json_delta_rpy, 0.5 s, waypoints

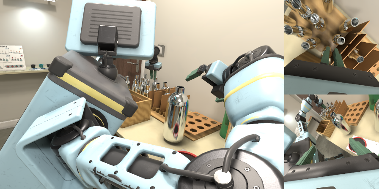R 437 -123 392, -6 88 -48, 84 -22 -50, 110. L 484 673 230, 13 18 -98, 78 -62 -1, 14. Base. Camera 127 -632 542, 20 93 -32, 98 -19 8

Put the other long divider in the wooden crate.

{"right": {"position": {"x": 0.3, "y": 0.0, "z": -0.2}, "rotation": {"roll": 0.1, "pitch": 0.0, "yaw": 0.0}}, "left": {"position": {"x": 69.1, "y": -23.8, "z": -20.8}, "rotation": {"roll": -1.1, "pitch": -0.8, "yaw": -23.9}, "grip": 0.10}}
